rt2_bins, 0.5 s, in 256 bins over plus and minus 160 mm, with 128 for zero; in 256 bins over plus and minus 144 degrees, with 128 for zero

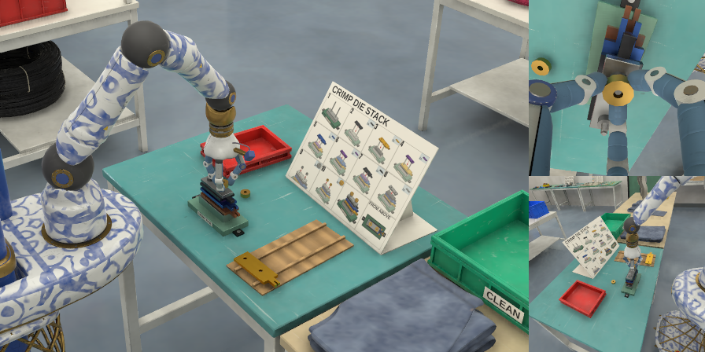R 453 -25 121, 0 0 -100, -96 27 0, 21, tips 0 -18 145, 18 9 145, -14 10 145. Base. Camera -521 -1468 1279, 51 66 -55, 80 -60 1

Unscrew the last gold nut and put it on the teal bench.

0 127 126 128 128 128 87 207 128 120 131 141 135 134 116 133 133 128 128 128
